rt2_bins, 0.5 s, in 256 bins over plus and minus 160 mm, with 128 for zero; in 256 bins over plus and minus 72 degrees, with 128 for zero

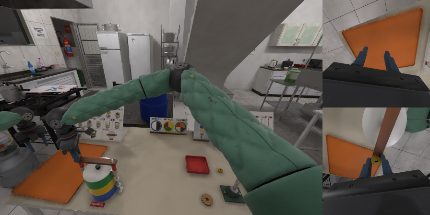R 632 279 245, -1 0 -100, -97 -22 0, 27. L 819 558 181, -1 0 -100, 66 -75 0, 48. Base. Camera 154 -12 711, 87 -20 -45, -22 -98 1

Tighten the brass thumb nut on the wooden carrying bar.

0 128 128 128 128 128 128 158 128 128 128 128 128 128 144 128 128 128
